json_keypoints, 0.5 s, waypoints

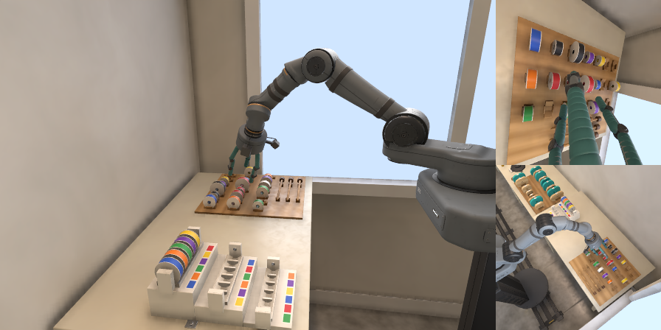R 692 -328 114, 29 -38 -88, 76 -46 46, 79. Base. Camera 433 858 556, 19 -93 -32, -98 -19 -3
{"arm": {"points": [656.8, -282.1, 218.8, 654.2, -305.2, 91.1, 729.5, -350.9, 136.2]}, "base": [0.0, 0.0, 0.000]}

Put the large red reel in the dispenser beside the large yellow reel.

{"arm": {"points": [653.5, -353.8, 200.9, 651.2, -375.3, 72.9, 726.4, -421.5, 117.5]}, "base": [0.0, -0.2, 0.000]}
